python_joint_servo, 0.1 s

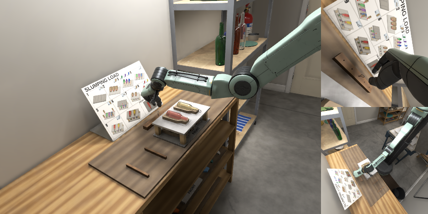R joints -4 38 57 -34 -62 8, 811 -86 108, -6 -47 -88, 99 -12 0, 6, tips 19 38 149, 21 75 150, 8 52 89, -13 48 80. Torso joints 761. Base. Camera 218 786 697, 47 -72 -50, -86 -50 -10
arm.servo_j([-0.062, 0.659, 0.989, -0.591, -1.086, 0.143])
arm.gripper.move(0.006)
arm.move_thumb(0.019, 0.038, 0.149)
arm.move_index(0.021, 0.075, 0.150)
arm.move_middle(0.008, 0.052, 0.089)
arm.move_ring(-0.013, 0.048, 0.080)
torso.move(0.761)
base.move(0.000, 0.000, 0.000)

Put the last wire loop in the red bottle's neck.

arm.servo_j([-0.061, 0.654, 0.983, -0.594, -1.072, 0.152])
arm.move_thumb(0.020, 0.038, 0.149)
arm.move_middle(0.007, 0.052, 0.089)
